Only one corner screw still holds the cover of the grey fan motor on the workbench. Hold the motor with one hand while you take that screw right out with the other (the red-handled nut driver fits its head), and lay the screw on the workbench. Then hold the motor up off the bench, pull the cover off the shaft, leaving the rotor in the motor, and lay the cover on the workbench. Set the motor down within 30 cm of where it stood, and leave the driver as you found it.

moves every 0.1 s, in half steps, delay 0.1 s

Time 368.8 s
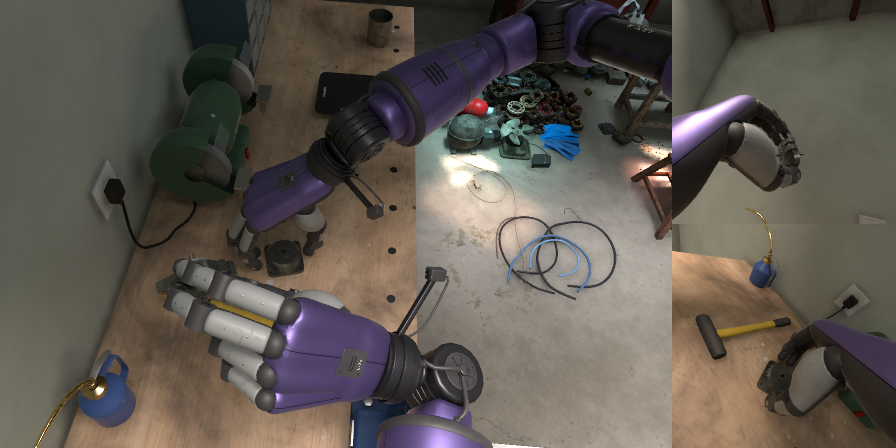C555 R479735399499600500402499479088t527525718i542639720m511639719r483570612l462568602e616645476 L464648330412511545534581547070t525468718i542370719m511374719r482425598l461427589e527660195

R513426503496500501500r500500503
R522418505492500502500 L516506512500504494500
R530410513488500503500 L536524536499508482500
R530404521485500504500l501500500 L554538554500512475500e515524527
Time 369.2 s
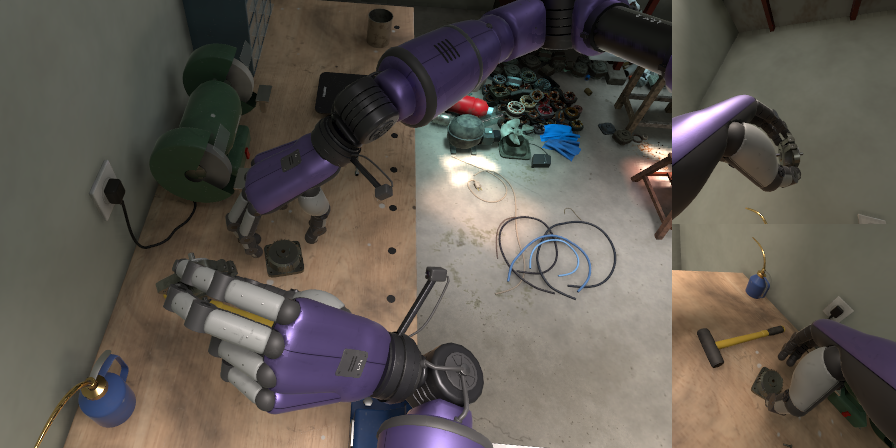C555 R481719399496600496402496479088t527525718i542639720m510639719r483570615l462568604e622637480 L466650332413515547538580546070t525468718i542370719m511374719r482425598l461427589e528662196

R522406536483500505500 L561542560499514473500e516522531
R511410549480500503500 L557544559499514471500e516522529
R501412560478500504500 L555544558499514471500e515522527
R498412565476500504500 L555544558499514471500e517522525
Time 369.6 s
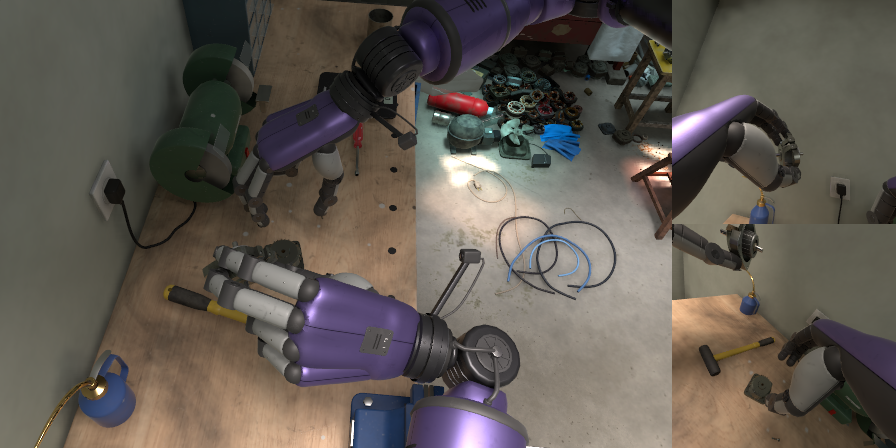C555 R485702404492599487403489479088t527525718i542639720m510639719r483570615l463568604e631626485 L477660343421530554556572542070t525468718i542370719m511374719r482425598l461427589e531666202

R499410566477500506500 L557542557499516471500e516520523
R499410566479502506500 L557540557499516473500e516518521
R497412565479502506500 L555544558499516473500e516518521
R496414563479502508500 L552544557499516473500e516516523
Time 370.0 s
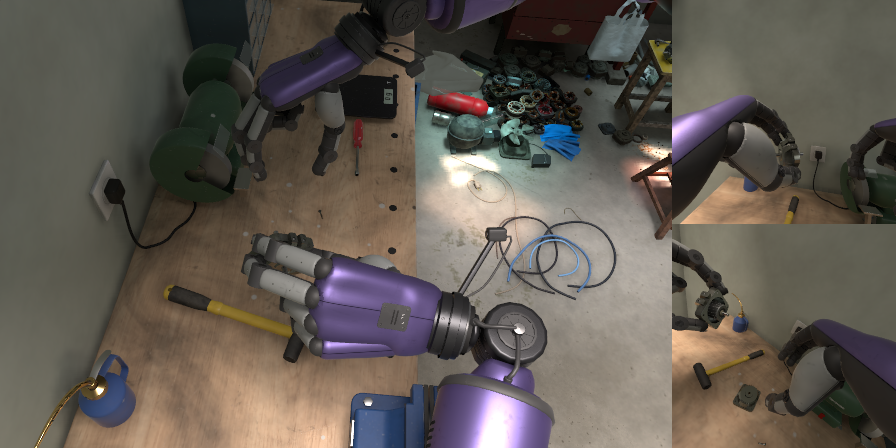C555 R484681418487594469404481481088t527525718i542639720m510639719r483570615l463568604e644611488 L490672358437548561575556534070t525468718i542370719m511374719r482425598l461427589e536672211

R499414566479502508500 L550544557499516471500e515516519
R501432551485502504500 L552546555499516471500e517516518
R503464526492502502500 L547546552499514473500e515514517
L544550548499514473500e514514513
